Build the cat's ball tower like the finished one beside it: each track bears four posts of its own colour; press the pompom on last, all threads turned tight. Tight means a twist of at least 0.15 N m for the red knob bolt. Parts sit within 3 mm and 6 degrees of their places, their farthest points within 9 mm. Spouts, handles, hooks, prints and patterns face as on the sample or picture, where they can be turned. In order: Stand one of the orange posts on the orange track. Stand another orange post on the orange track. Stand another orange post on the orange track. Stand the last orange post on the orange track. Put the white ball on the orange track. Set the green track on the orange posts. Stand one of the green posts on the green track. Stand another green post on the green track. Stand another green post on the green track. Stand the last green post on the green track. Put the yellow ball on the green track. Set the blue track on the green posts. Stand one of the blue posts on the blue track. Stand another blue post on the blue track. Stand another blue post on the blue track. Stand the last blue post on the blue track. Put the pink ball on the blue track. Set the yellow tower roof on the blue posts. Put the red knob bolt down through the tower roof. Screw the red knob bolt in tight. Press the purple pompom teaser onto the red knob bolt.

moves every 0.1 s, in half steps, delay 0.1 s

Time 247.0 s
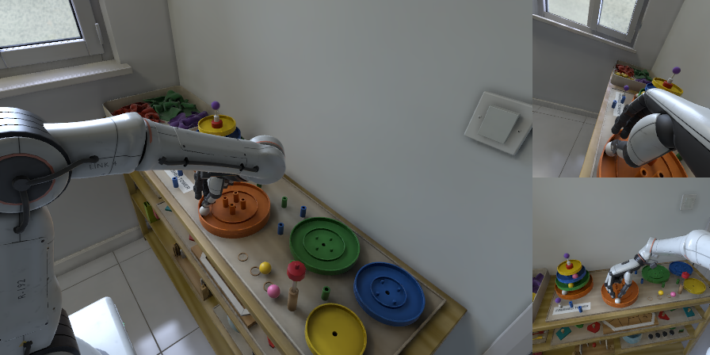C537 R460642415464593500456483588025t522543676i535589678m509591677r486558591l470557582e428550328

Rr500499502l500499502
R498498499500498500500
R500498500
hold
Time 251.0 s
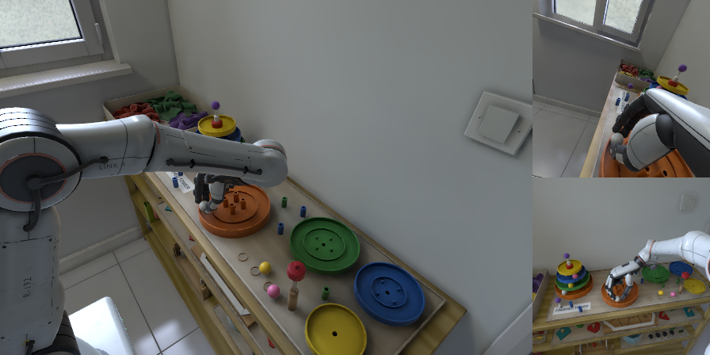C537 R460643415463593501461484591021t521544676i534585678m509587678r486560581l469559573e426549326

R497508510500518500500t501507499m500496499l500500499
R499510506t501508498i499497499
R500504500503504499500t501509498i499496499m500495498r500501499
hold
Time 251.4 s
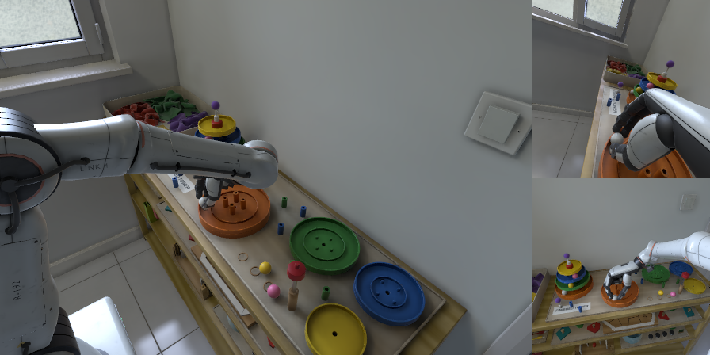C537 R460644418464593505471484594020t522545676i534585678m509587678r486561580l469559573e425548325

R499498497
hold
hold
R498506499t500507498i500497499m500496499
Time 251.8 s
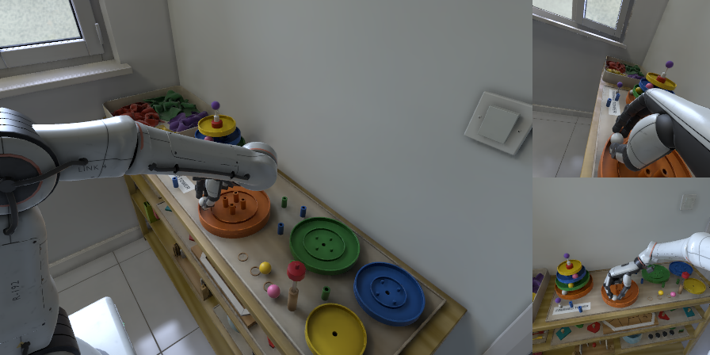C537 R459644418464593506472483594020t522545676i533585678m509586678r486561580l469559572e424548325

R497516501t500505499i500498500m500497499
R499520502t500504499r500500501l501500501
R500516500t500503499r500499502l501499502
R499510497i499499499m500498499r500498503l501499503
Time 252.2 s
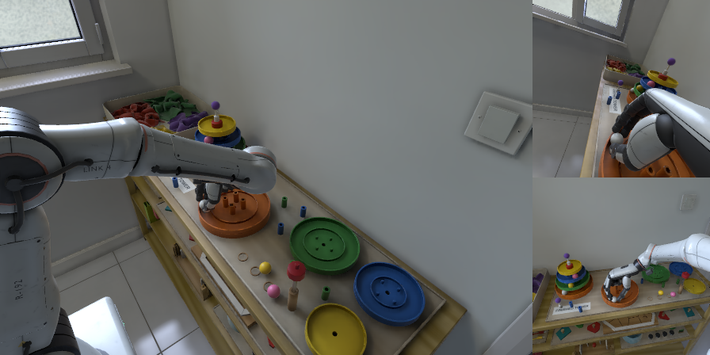C537 R459648418464593506472483594020t522544676i534585678m509587678r486561581l469559573e426549326

R499506497r500499503l501499503
Rt500503500r500499503l501499503
Ri500499500r500499503
Rl501499502
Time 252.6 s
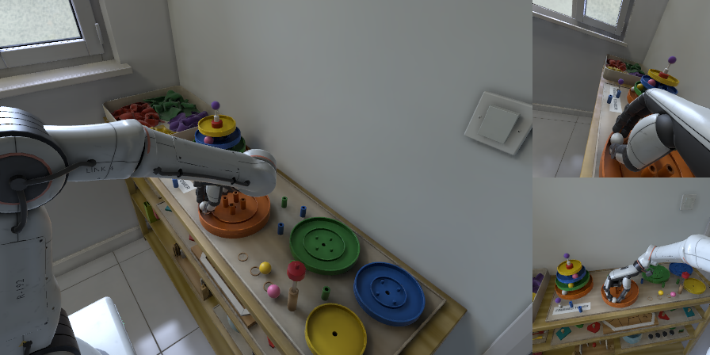C537 R459649418464593506472483594021t522544677i533585678m509587678r486559585l470557577e426549326

Rr500499502
Rt500502499i500499500m500499500r500500501l500500501
Rt500501500r500500499l500501500
Rt500499500i500501500m500501500l500501499
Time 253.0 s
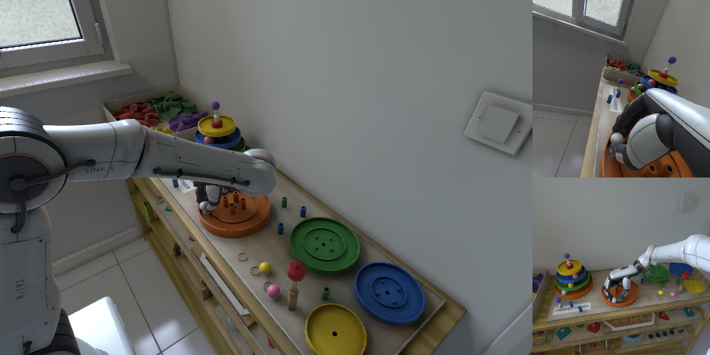C537 R459649418464593506472483594021t522544677i534585678m509587678r486558587l469557578e426549326

Rt500498500i500502500l500500499
Rt500498500i500502500m500502500
Rt500497500i500503500m500503500
Rt500496500i500505500m500505500r500500501l501500501
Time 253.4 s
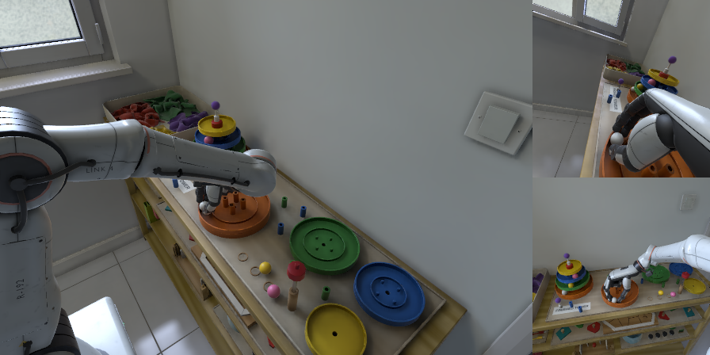C537 R459649418464593506472483594025t522541677i534588678m509589678r486558586l469557577e426549326

Rt500498500i500505500r500500503l501499503
Rl501498504
Rr499500503l501498504
Rr499500503l500500503
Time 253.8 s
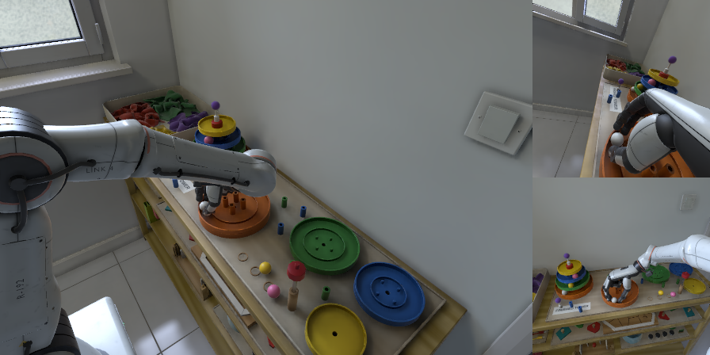C537 R459649418464593506472483594033t522539677i534593678m509593678r486558589l470555582e426549326

Rr500500503l500500502
R499496497r500500503l500501502
R499486497r500499502
R498476499r500499502
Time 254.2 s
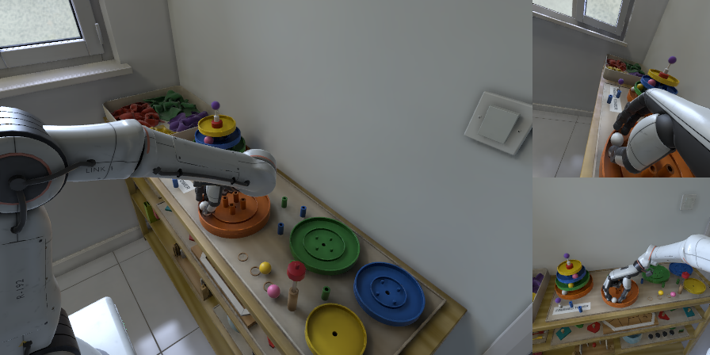C537 R459648418464593506472483594033t522539677i534593678m509593678r486558593l469556584e426549326

R500468500
R498466499
R499476497
hold
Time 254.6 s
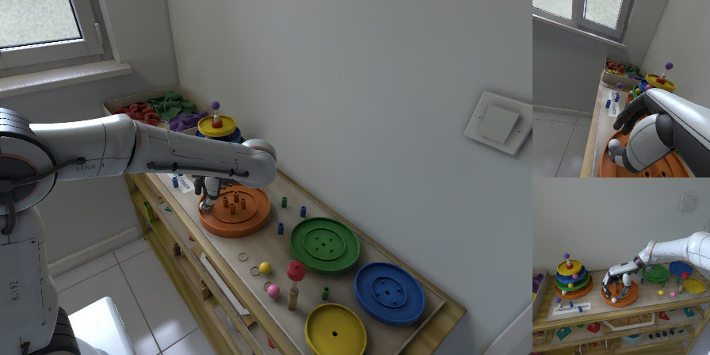C537 R459642418464593506472483594033t522539677i534593678m509593678r486557594l470556585e423548324

hold
hold
R507480495i500501500m500501500
R521462491499502497500
R550466479498504492500
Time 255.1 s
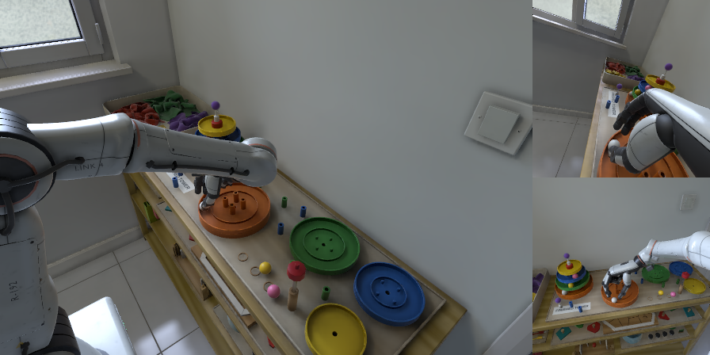C537 R460641418464593506472483594033t522539677i534593678m509594678r486557594l470556585e423548324

R573484469497508489500
R591500462497510489500
R596506461495510488500
R599510460494510486500
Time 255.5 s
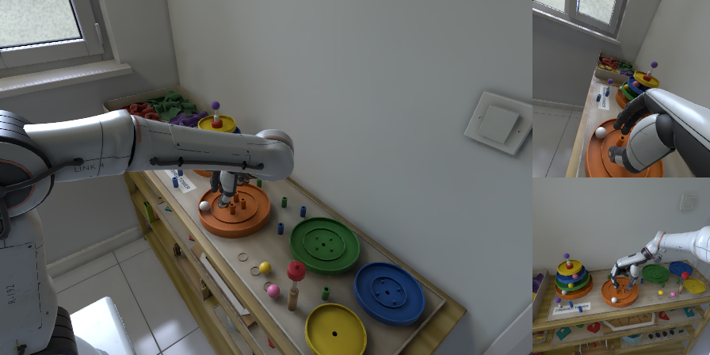C537 R477637411472596506476487596034t522539677i534594678m509594678r486557594l470556585e427548323

R596510461494510486500
R596510461496510486500
R596510461496510486500
R596510461495510484500
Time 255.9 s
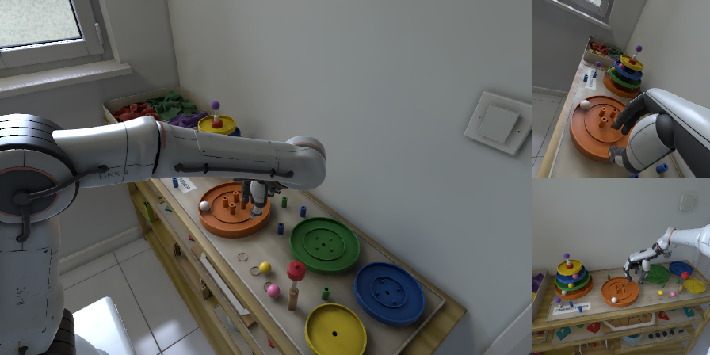C537 R499639403480598504483492598034t522539677i534594678m509594678r486557594l470556585e435551324

R596508461495510484500
R596510461495510484500
R596510461497510485500
R591510462497510485500
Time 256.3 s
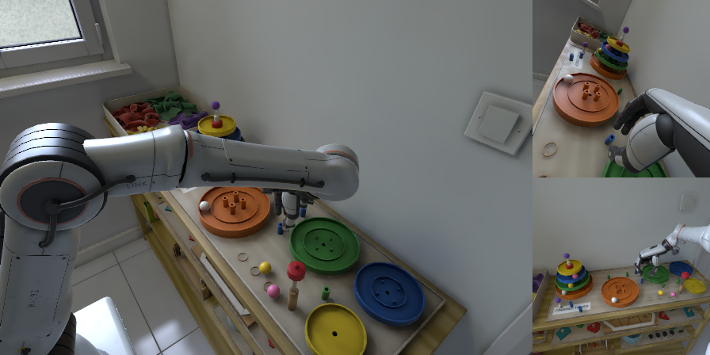C537 R518641396490599503489496599034t522539677i534594678m509594678r486557594l470556585e441553324

R584512466496510486500
R566514474495508488500
R543516482498504492500
R518510492498502495500
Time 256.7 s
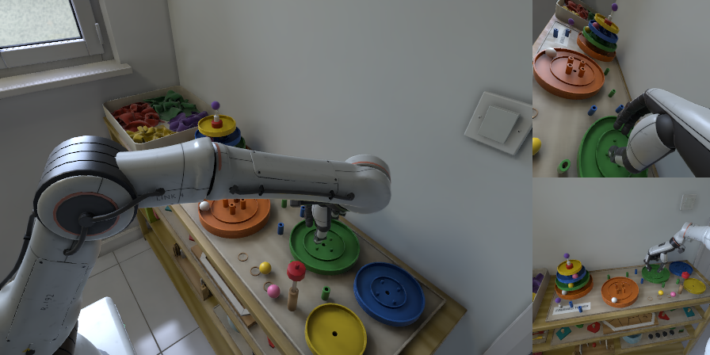C537 R536644388498600500496500600034t522539677i534594678m509594678r486557594l470556585e449557324

hold
R497498501
hold
R500498500501500498500
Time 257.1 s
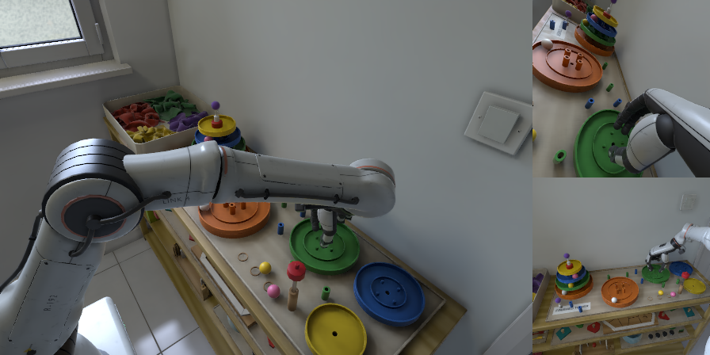C537 R539646387500600499497501600034t522539677i534594678m509594678r486557594l470556585e450558324

hold
Rt500497501i500505501m500501500
Rt499476503i501530499m500516500r499501507l501499502
Rt499443496i499562488m499548495r497515539l502497519
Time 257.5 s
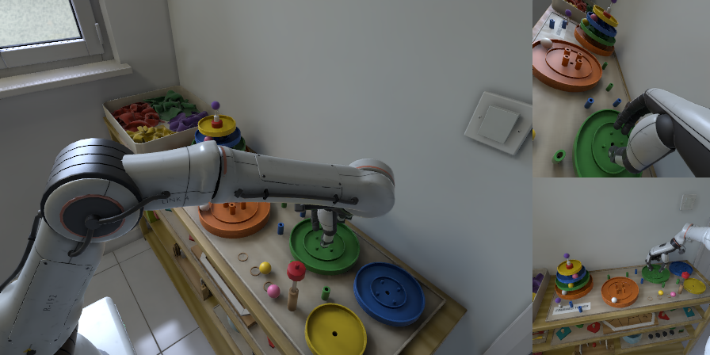C537 R539646387500600500497500600035t522538677i534595678m509594678r486557594l470556585e449558324

Rt500425478i498574473m498570482r493564563l495529557
Rt500439471i495549476m497566472r494612541l488591552
Rt497467477i497526482r496600507l484617508
Rt500489489i498511491m498517487r504553488l491583475
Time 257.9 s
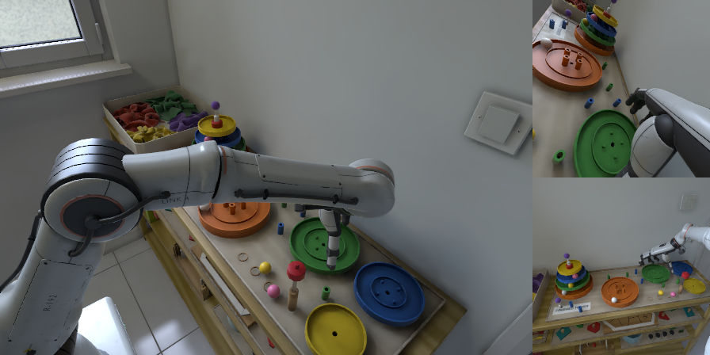C537 R539646388500600500497500600136t521453656i531677654m507675656r479648659l460620650e449558324

Rt501497496r504521489l499530477
Rr503511493l501510488
R496504498t500506504i500494507m500495507r500498505l504496504
R497514496t501509510i500488513m500489513r500490511
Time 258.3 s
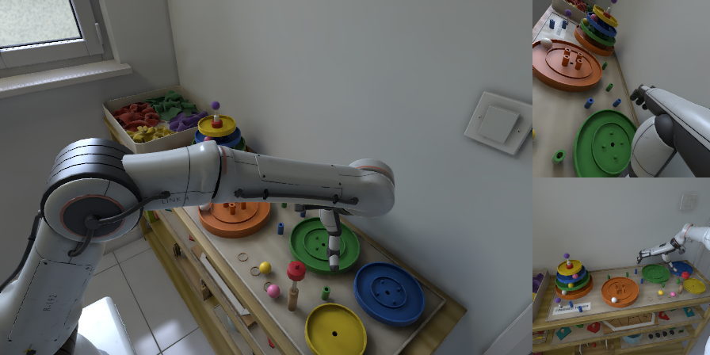C537 R539646387500600500497500600136t521448649i530685647m505685648r482684645l457674623e449558324

R497526496t501508510i500494507m500495506r500495505l500499501
R498534499t500505502i500498500m500499499r500497503l500500501
R498536499t500501501i500497503m500496503r500498502
R498530499t500504503i500498502m500498501r500497503l501497503
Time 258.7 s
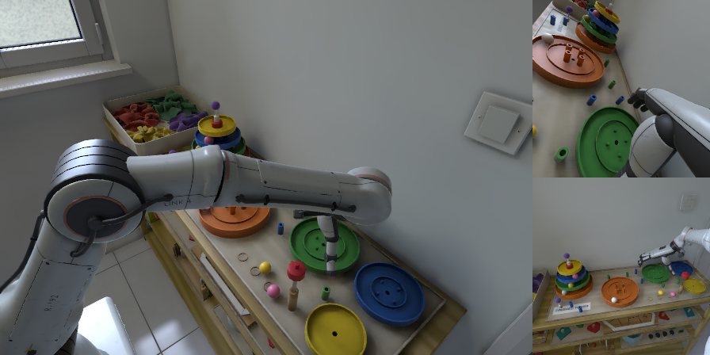C537 R539651387500600500497500600136t522457659i530676656m506678657r482677653l458672625e450558324

R498520499t500509504i500494503m500497501
Rt500516508i500491504m500496501r500499501
Rt500517508i500491504m500495502
Rt500509506i500495503m500497502r500496503l500499501
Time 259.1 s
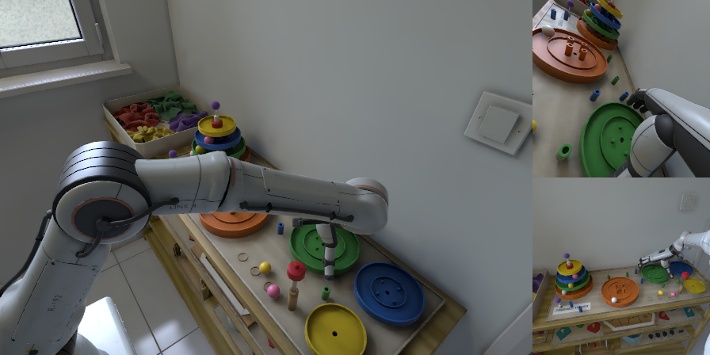C537 R539656387500600500497500600136t522467664i530669661m506672659r482674656l460667631e451559324

Rt500505504i500496502
Rt500505503i500495503
Rt500507503i500494503m500498501r500499502
Rt500510504i499493504m500496502r500498502l500499500
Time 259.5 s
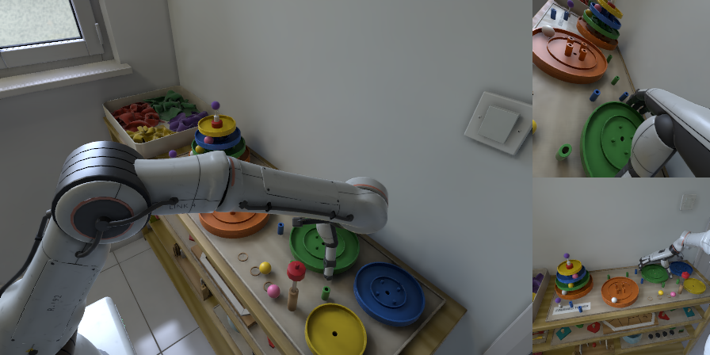C537 R539656387500600500497500600136t522469666i530668662m506671660r482670659l460665633e451559324

Rt500512505i499491505m500495503r500497502l500499501
Rt500513505i499490505r500497502
Rm500495503l499501499
Rt500514505
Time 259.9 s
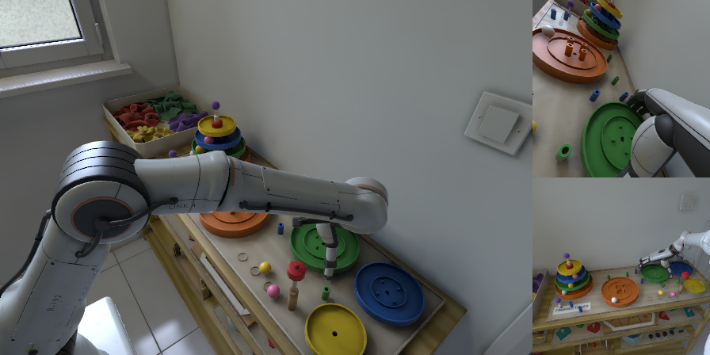C537 R539656387500600500497500600136t522470666i530668663m505670662r483667661l460663634e451559324

Ri500490504m500494502r500499501l500499501
Rt500514505i500489505m500494502r500498501
hold
Rr500496502l500499501
hold
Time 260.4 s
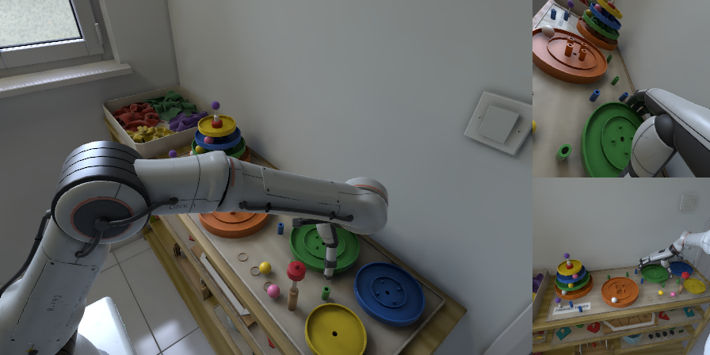C537 R539656387500600500497500600136t522470666i530667663m505670663r483666663l460661636e451559324

hold
R499498497t500507503i500495503m500497502r500498500
R500496496t500501500i500501500m500501500r500500499
Rt500499500i500501499m500501499r500501499l500501499
R498496499t500498500i500501498m500502498r500502499l500502498
Rt500497499i500502497m500502497r500503498l500504497
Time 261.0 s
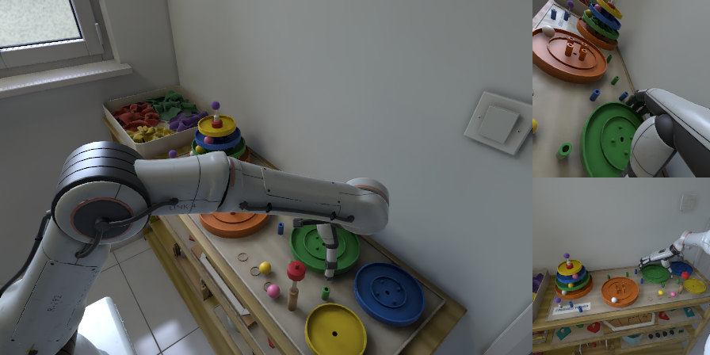C537 R539656387500600500497500600136t522468666i530669662m505671662r482667661l460661636e451559324

Rt499497499i500503497m500503497r500504497l500505495
Rt499492493i500509492m500509492r500512489l499509492
Rt500484487i500513488m500512489r500516484l497512488
Rt500487487i500509492m500507494r500507493l497511488
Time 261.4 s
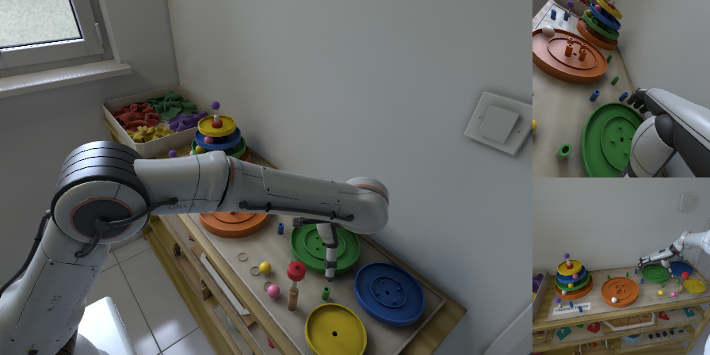C537 R539655387500600500497500600136t521459661i530676656m505678655r482676653l459669628e451559324

Rt500503503i500496504m500495505r500495505l501497503
Rt500510509i500495505m500495505r500495505l501496504
Rt500505504i500495505m500495505r500495505l501496504
Rt500502502i500496505m500495505r500495505l501498502
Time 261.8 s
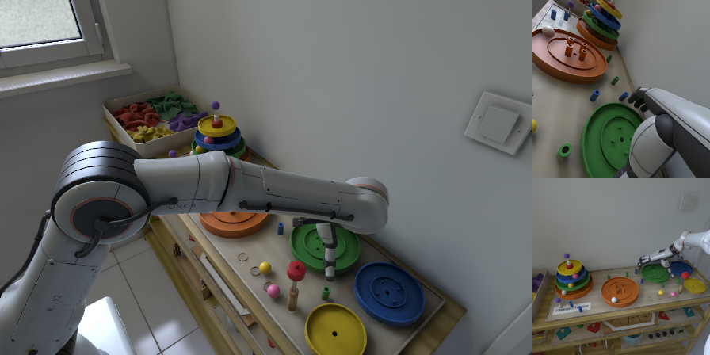C537 R539655387500600500497500600136t521459660i530677656m505678656r482676653l459671626e451559324

Rt500503502i500496505l500499501
Ri500494505m500495505r500495505l500499502
Ri500493505m500495504r500494504l500499502
Ri500494505m500495505r500494505l501498502
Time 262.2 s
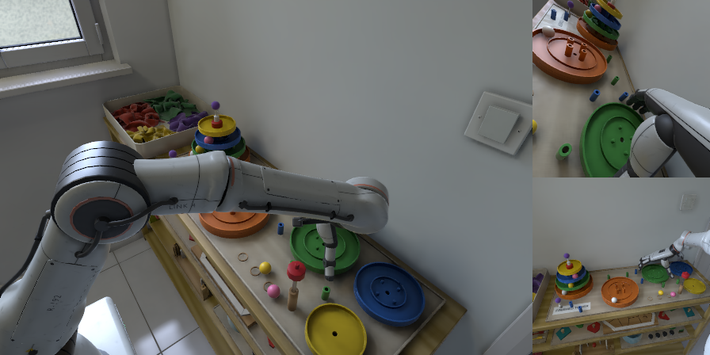C537 R539655387500600500497500600136t522462662i530669663m505671663r482669660l459669628e451559324

Rt500501500i500495504m500495504r500494504l501495505
Rt500502501i500500499m500500499r500495504l501493506
Rm500501498r500495504l500494506
Rt500501500r500495503l500495504
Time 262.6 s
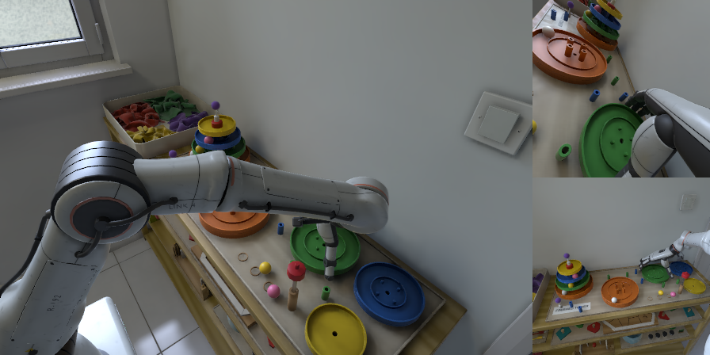C537 R539655387500600500497500600136t522464663i530667664m505668665r482663665l460661635e451559324

Rr500500499l500495504
Rt500503501i500502499l500495504
Rt501502501i500499500m500499500r500503498l500505496
Rt501510505i500495503m500496502r500500499l500506495
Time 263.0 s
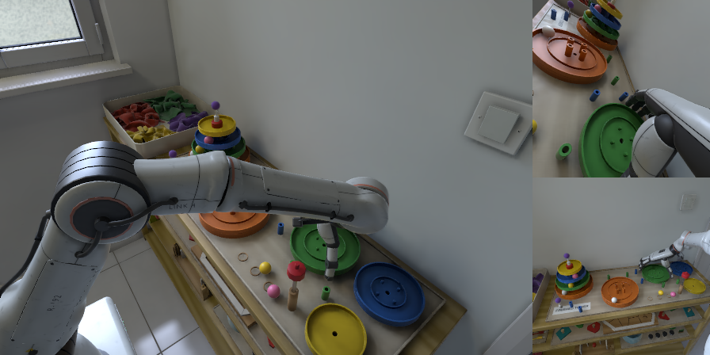C537 R539656387500600500497500600136t521467664i530668663m505669664r482664664l460656640e451559324

Rt501518507i499490504m500494502r500498501
R498498499t501520507i499491504m500494502r500497501
Rt500521507i500489505m500492503l500499501
Rr501497501l500498502
hold
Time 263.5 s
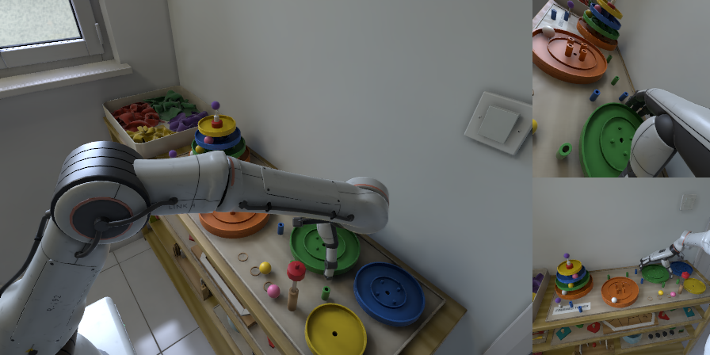C537 R539655387500600500497500600136t522470666i530666665m505668665r482664664l460660637e451559324

hold
R497480501
R496458503500502500500
R484434509500508500500
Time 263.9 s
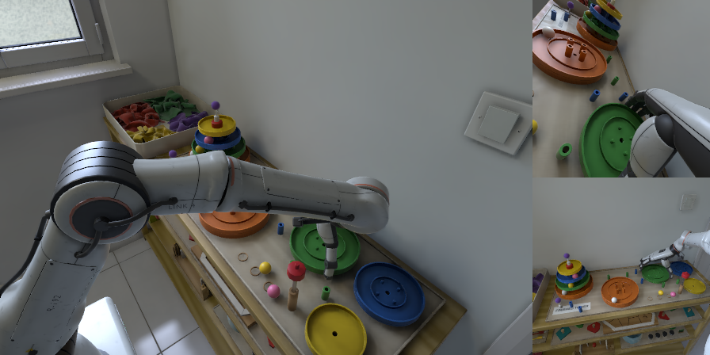C537 R539654387500600500497500600136t522470666i530665665m505667666r482664664l460658638e451559324

R465424518500514500500
R442436532500522500500
R423460543500528500500
R413478549500530500500
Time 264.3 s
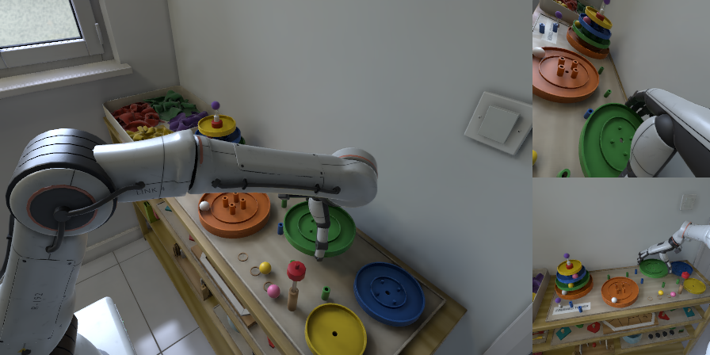C537 R530640392500600500510500599136t522470666i530665665m505667666r482664664l460658638e436551322

R410484549501530498500
R413490549501530498500t499520506i499490504m501492502r500496502
R409490551502530501500
R413490549502528501500
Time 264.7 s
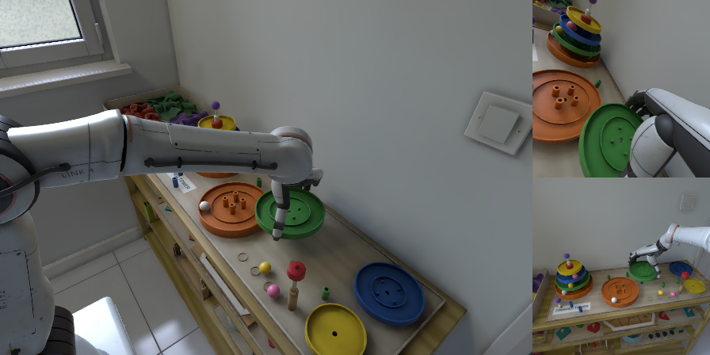C537 R511638403501600499534501594136t522470666i530666665m506668666r482663664l460658638e418546318

R414490547502528501500
R416490546502526501500
R422490544502526501500
R426494540502524501500
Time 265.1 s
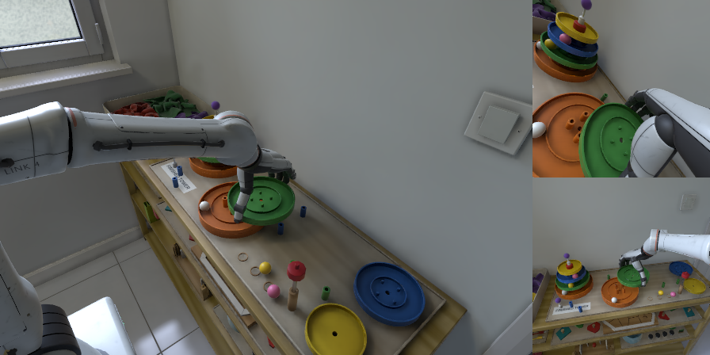C537 R493636414500600499553500585136t522470665i530666665m506668666r482663664l460658638e408545312

R426500540502524501500t498519507r501495502
R436508534502520501500
R458522523502514501500
R481526510501508503500
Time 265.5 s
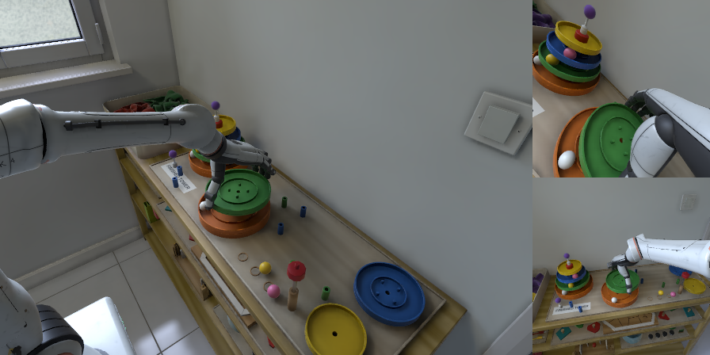C537 R479637422501600500566499575136t521469666i530665665m506667666r482663665l460658638e406545310

R494518503
hold
hold
hold
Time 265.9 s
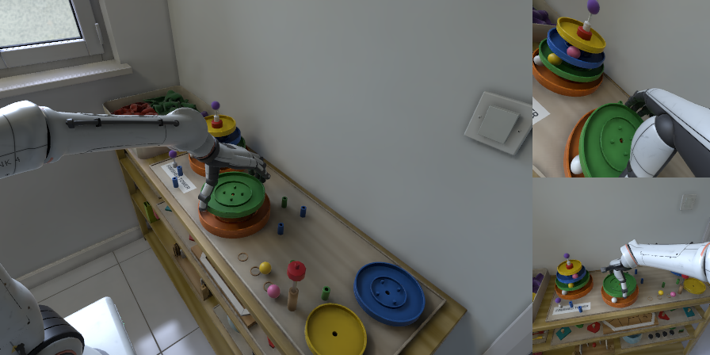C537 R477641423500600500568500574136t521469666i530665665m506667666r482663665l460658638e407545311

hold
hold
R502496496
Rt501520506i499491503m500493502r500495502
hold
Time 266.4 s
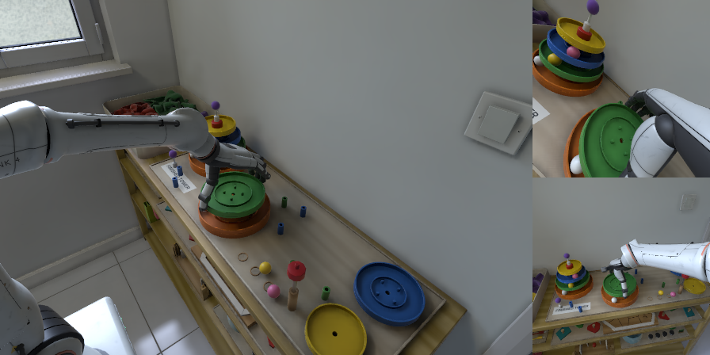C537 R477641423500600500568500574136t521469666i530665665m506667666r482663665l460658638e407545311

hold
R500500500499502497500t498521507i500490504m500492502r501494502
R500502500498502495500
R500506500
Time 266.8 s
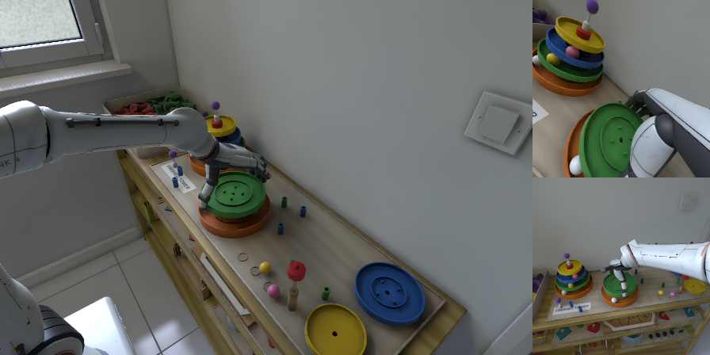C537 R478641423501600499569499573136t522470665i530666665m505668666r482663665l460658638e407545311

R500508500
R501512498
R499512497
R499516497t498522507m501492502
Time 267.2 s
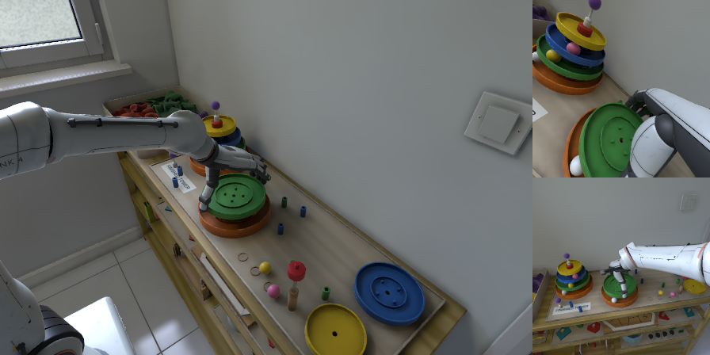C537 R478643423502600499568499573136t522470665i530666665m505668666r482663665l460658638e407545312

R499518497
hold
R499512497
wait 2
R500506496t499511504i500495502m500496501r500497501
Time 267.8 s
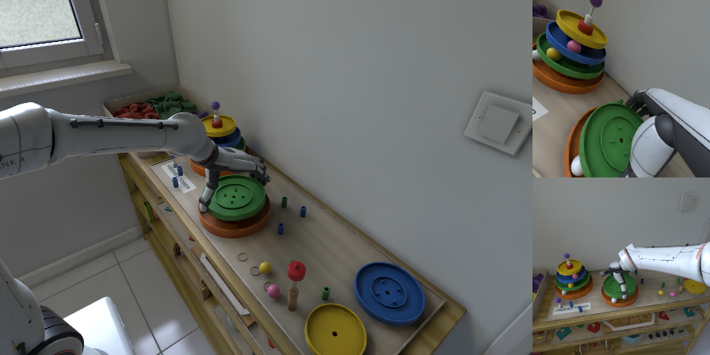C537 R478644423502600499569499573136t522470665i530666665m506668665r482664664l460658638e407545313

R500502496500500500500t501500500i500500501m500500501r500499500
R502500496t500499499i500501499m500501499r500501499l500501499
R501498498t496498499i500501499m500501499r500501499l500502498
Rt497497499i500502498m500502498r500502498l500503497
R499496497t500497498i500503497m500503497r500503498l500505496
R499482497t501492496i500504496m500503496r500508493l499511491
